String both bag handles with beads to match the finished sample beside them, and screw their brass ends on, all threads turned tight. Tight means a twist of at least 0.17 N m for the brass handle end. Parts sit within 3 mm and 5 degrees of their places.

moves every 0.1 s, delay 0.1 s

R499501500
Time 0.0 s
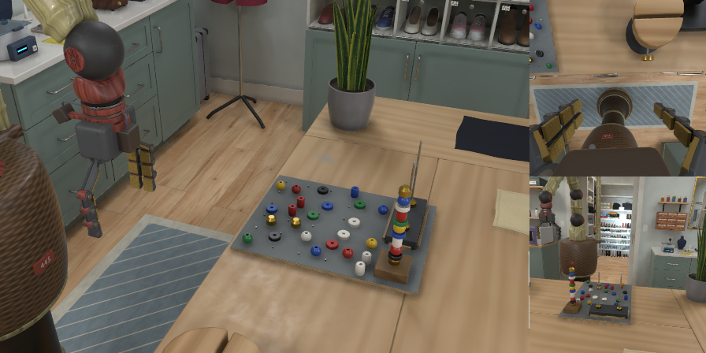C533 R440640441500600500466500406132e369505479

B501503500
B504509500
R499500501 B509518500
B514528500
B519538499
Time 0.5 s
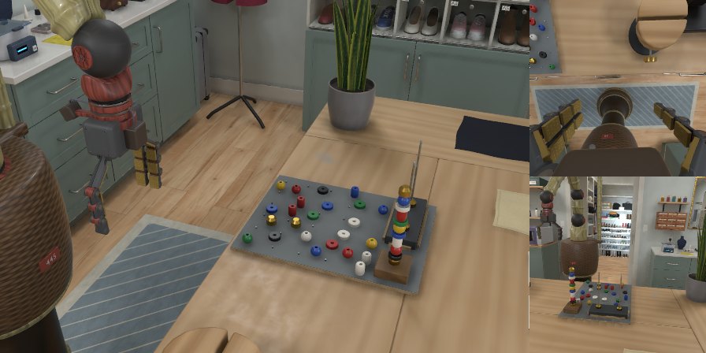C533 R443640444501600500466500406132e372505482

B522546499
B525552500
B528557500
B530561499
B531564499
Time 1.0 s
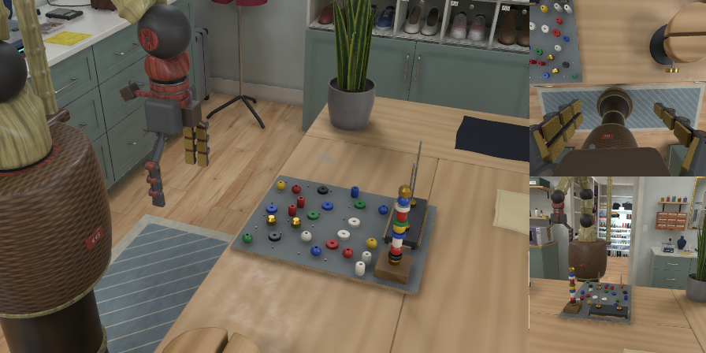C533 R464640464501600500466500406132e391505500

B532565500
B532564500
B530562499
B528559499
B526554500
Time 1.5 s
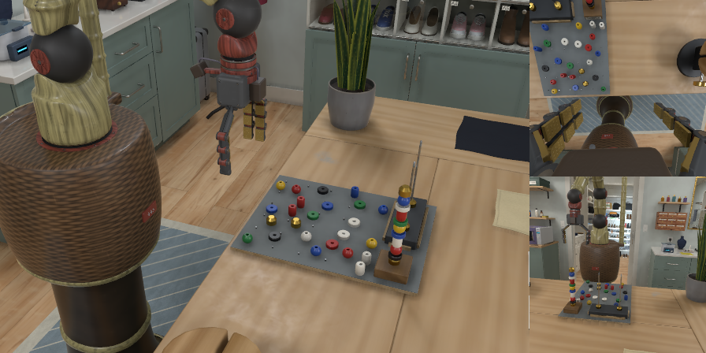C533 R490640489500600500466500406132e417505525

B523547500
B519539500
B515531499
B511522500
B506512500
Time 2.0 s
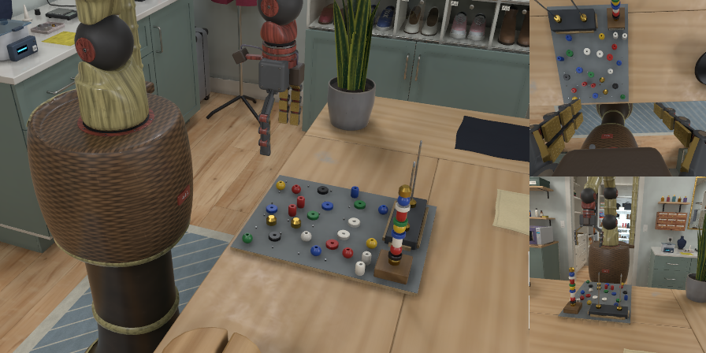C533 R507640505500600499465500406132e435505543

hold
hold
hold
hold
hold
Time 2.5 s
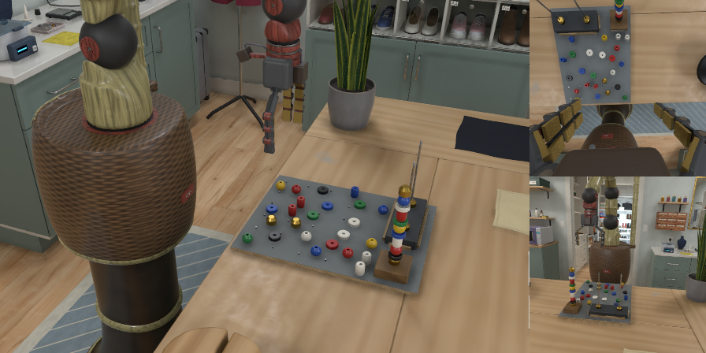C533 R508640506500600500465500406132e438505545

hold
hold
R503501503
R510502507
R521503515
R531504521500501500500
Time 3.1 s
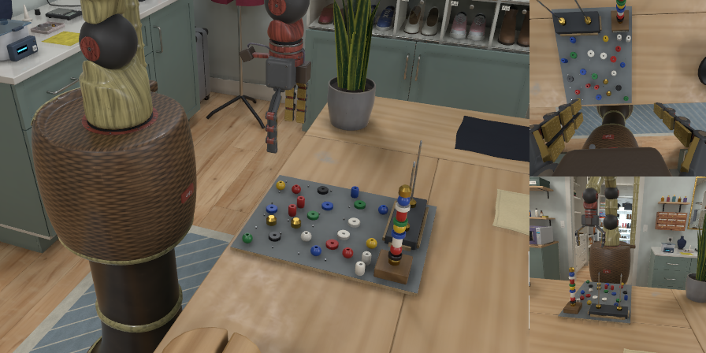C533 R510641507500600500465500406132e439506545

R541505528
R546507531
R543507530
R536505525501501499500
R525503518501501499500
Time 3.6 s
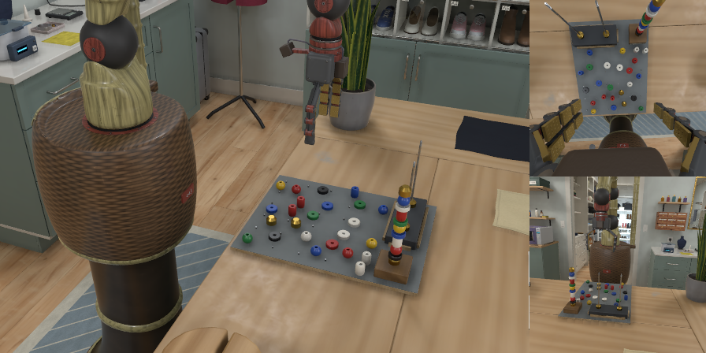C533 R531643521499600499464499407132e453510546

R515502511
R506501504
hold
hold
hold
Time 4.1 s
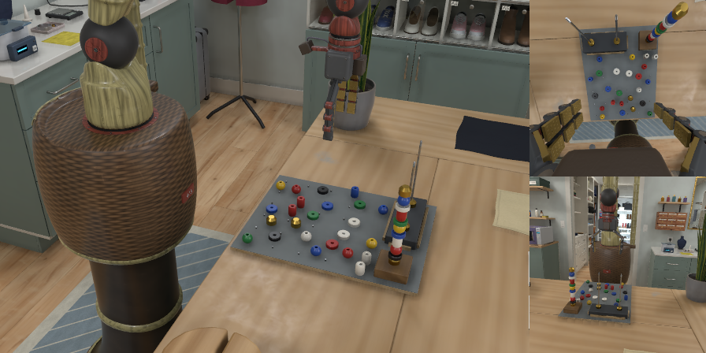C533 R539644526500600500464500407132e459512547

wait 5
R498501500
hold
hold
hold
R498506503500500500460
R497513508500500500460
R497526516500500500460
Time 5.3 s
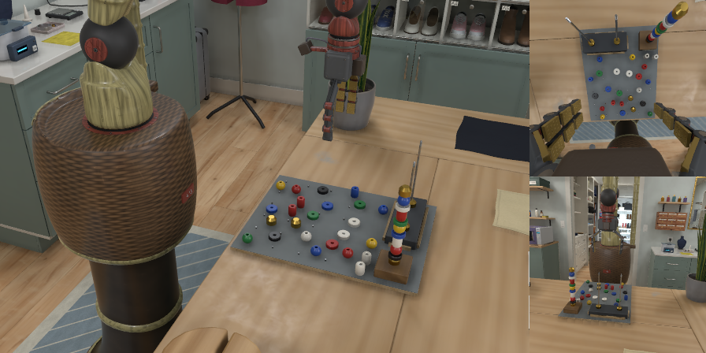C533 R539645526500600500464500407132e459512547

R497537523
R496549530
R496555535500499500460
R495559537500499499460
R495558537500499499460
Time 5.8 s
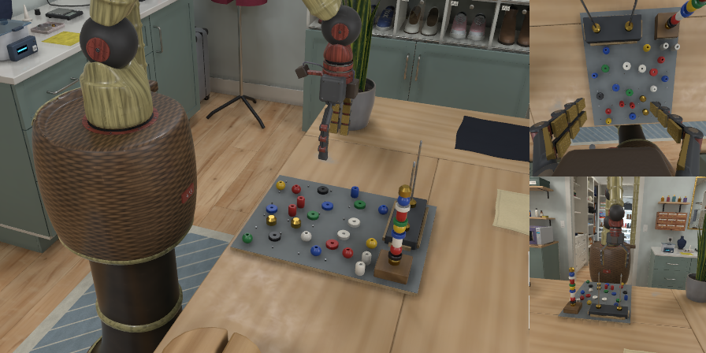C533 R538665539499600500464499407117e469519550

R495552533501499499460
R497544527501499499460
R497532519501500499460
R498520512500500499460
R499509505
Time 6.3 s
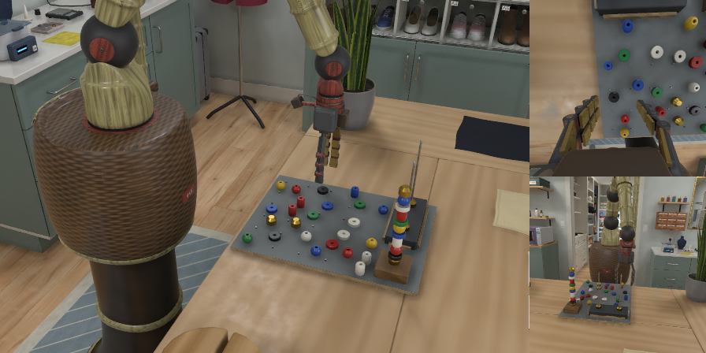C533 R537689555499600500465499406071e483532557

hold
hold
hold
hold
hold
hold
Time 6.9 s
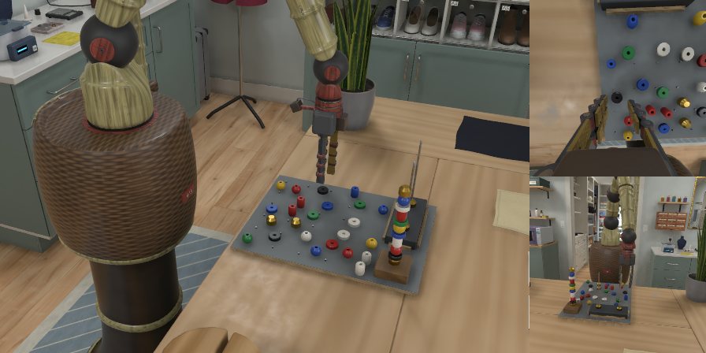C533 R537691556500600499465499406041e484533558

R499504500501500500500
R500510500
R500519500
R499524500
R498522500
R499514500500500499484
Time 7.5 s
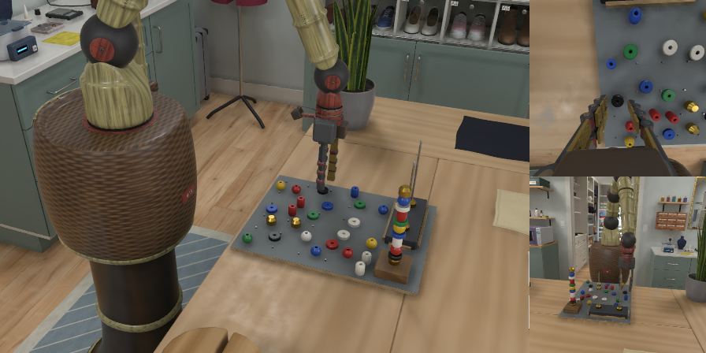C533 R537698556499600500465500406041e488538557

R499506500
R499503499
hold
R499501499
hold
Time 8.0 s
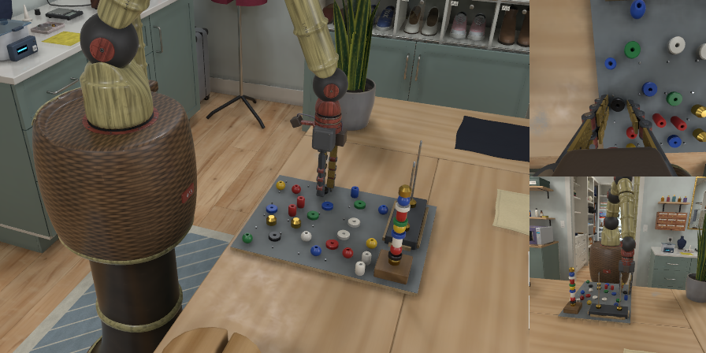C533 R538702556500600500465500406034e490541557

hold
hold
R498500500500500500496
hold
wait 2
R499494499500500500490
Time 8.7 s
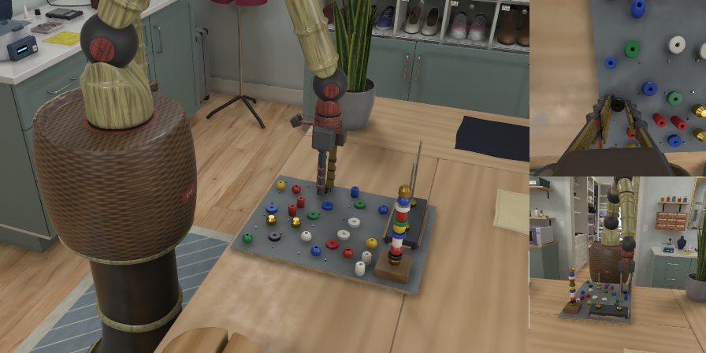C533 R537702556500600500465500406027e490540558

R500485499
R501469498
R505457497
R518450491
R531451485
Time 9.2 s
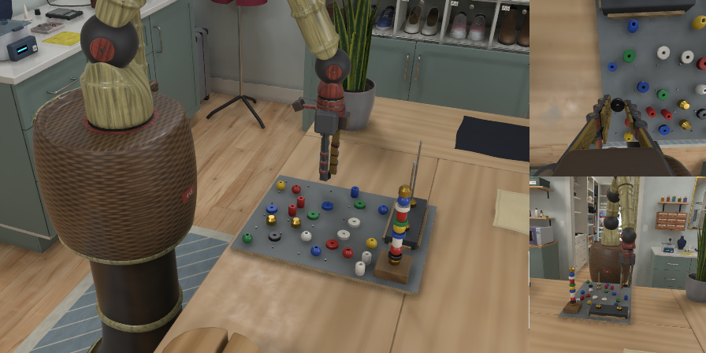C533 R539688556501600500465500406027e483533557

R542452480
R546453478
R547453477
R547453477
R548453477
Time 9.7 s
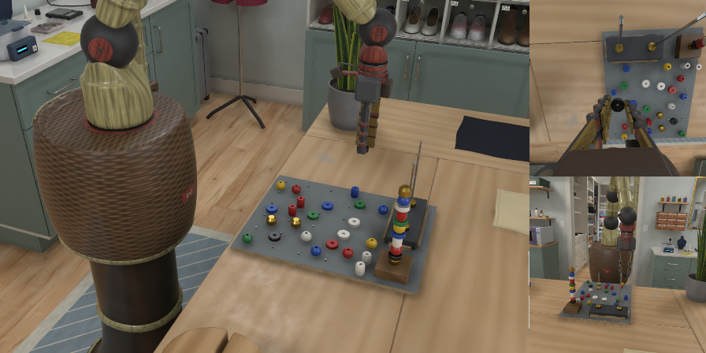C533 R561663545500600500465500406027e481527553

R548456478
R546467478
R542481479
R532493484
R521499490
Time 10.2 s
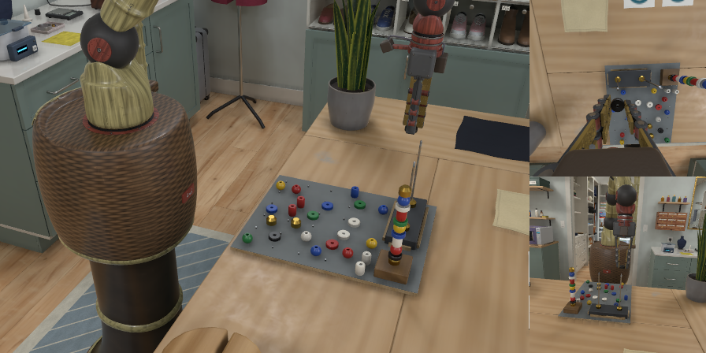C533 R585646534499600500465500406027e489533548

R508501495
hold
hold
hold
hold
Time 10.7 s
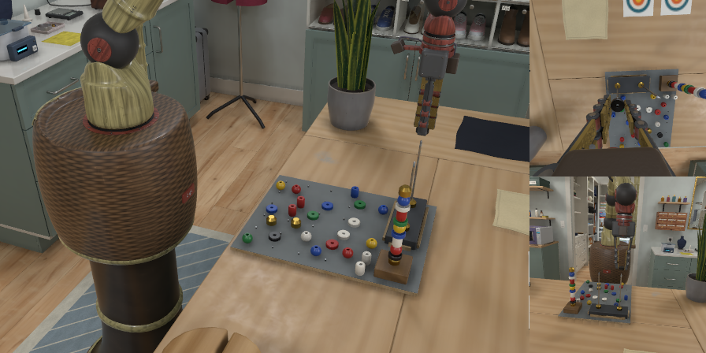C533 R588645532500600500465500406027e493536547

hold
hold
hold
R499505500
R499510500
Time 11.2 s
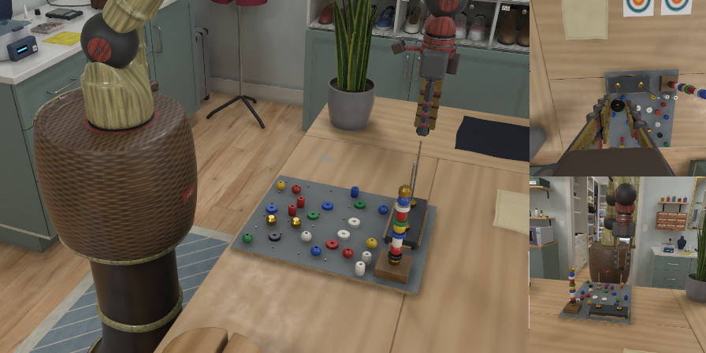C533 R589646532500600500465500406027e493537547

R499514499
R499514499
R498515499
R498518500
R498527500
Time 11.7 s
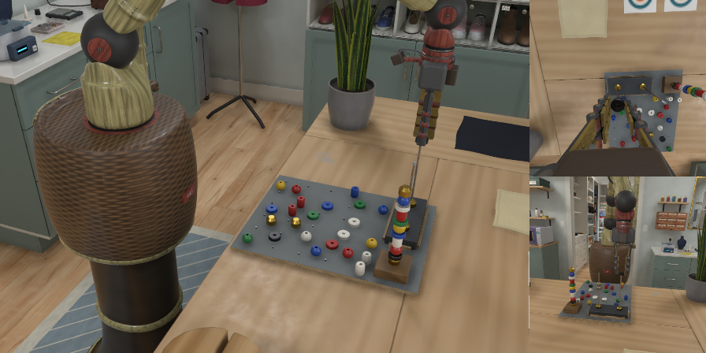C533 R589653532500600500465500406027e495539547

R498537500
R499544499
R499547499
R498546499
R498541500
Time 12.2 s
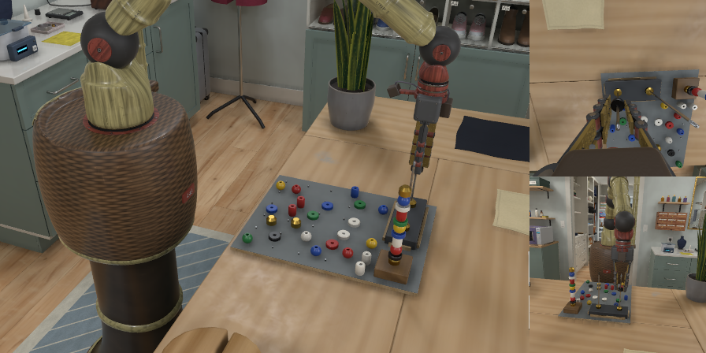C533 R589673532499600500465500406027e500548546

R499528500
R498518500500500499510
R499508499
hold
hold
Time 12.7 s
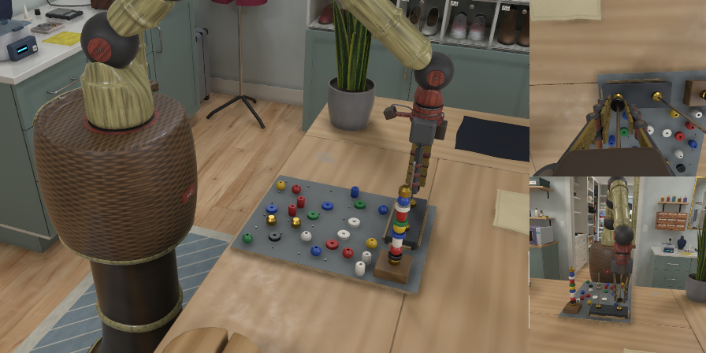C533 R589685532500600500465500406027e504555545

hold
hold
hold
hold
hold
hold
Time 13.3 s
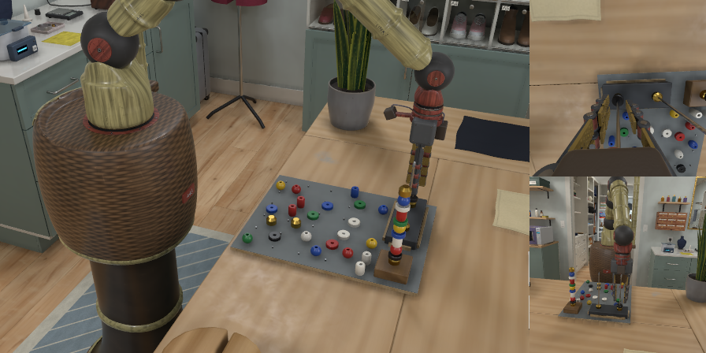C533 R589684532500600500465500406037e504555545

R494497501
R488492504
R477484508
R467478511
R456478514
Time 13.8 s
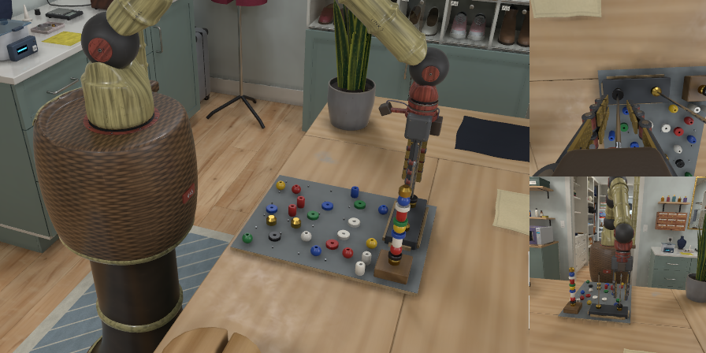C533 R585681534500600500465500406037e501550546

R449483516
R442498518
R440511518
R438521518
R439521518
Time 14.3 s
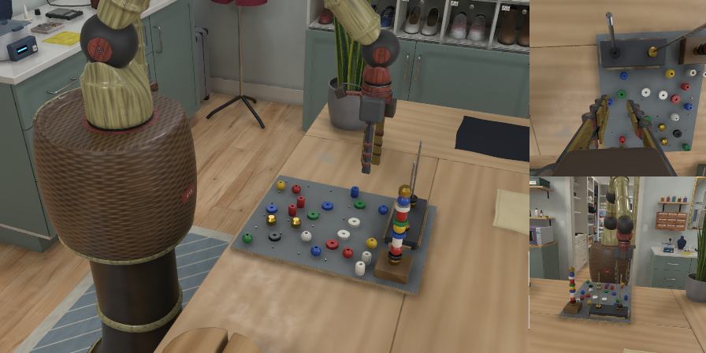C533 R559677543501600500465500406037e486533551

R438521518
R440520517
R446519515
R455516513
R468511509
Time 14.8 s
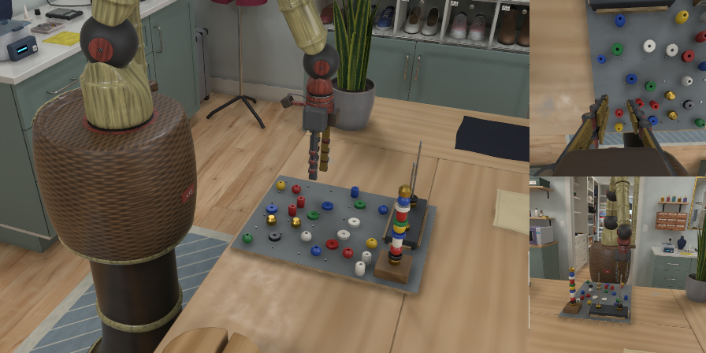C533 R529687552501600500465500406037e477528556

R480507505500501501500
R490503502
hold
hold
hold
